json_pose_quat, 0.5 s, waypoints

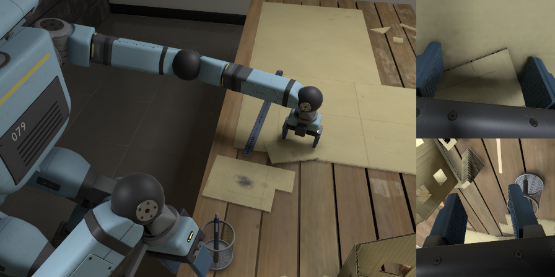R 624 -325 245, 42 -3 -91, -89 20 -42, 50. L 848 289 19, 3 12 -99, 97 -23 0, 90. Camera 711 -611 823, -14 71 -69, 98 19 0
{"right": {"position": [0.624, -0.325, 0.245], "rotation": [0.158, -0.617, 0.757, -0.146], "gripper": 0.050}, "left": {"position": [0.848, 0.289, 0.019], "rotation": [0.038, -0.782, -0.621, -0.048], "gripper": 0.090}}

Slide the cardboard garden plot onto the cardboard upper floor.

{"left": {"position": [0.848, 0.287, 0.018], "rotation": [0.018, -0.780, -0.625, -0.022]}}
